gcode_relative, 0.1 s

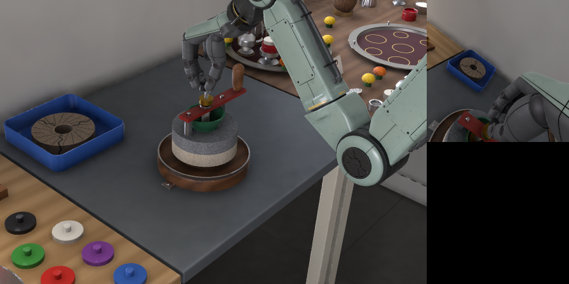R 255 -523 209, 1 0 -100, 33 -94 0, 7, tips 20 42 149, 31 68 150, 8 68 150, -13 51 67. Base. Camera 871 519 854, -44 -71 -55, -86 50 4

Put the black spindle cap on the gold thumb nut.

G91 G1 X-2.0 Y0.2 Z-0.4 A0.0 B0.0 C0.0 S0.0
